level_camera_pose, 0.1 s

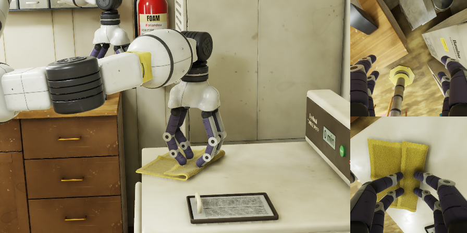R 46 562 1684, -1 100 0, 92 1 -39, 31, tips 29 -29 234, 29 28 235, -29 28 234, -29 -28 235. L -273 464 2431, 0 100 0, 88 0 -47, 202, tips 29 117 235, 29 -117 234, -29 -117 234, -29 117 234. Camera 1471, -1 25 97, 100 3 0
R511640671499600500592501461031t500500500i500500500m500500500r500500500 L432616858500600500588500453202t500500500i500500500m500500500r500500500

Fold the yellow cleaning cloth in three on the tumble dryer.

R510641671499600500599501488030t500501500i500499500m500501500r500500499
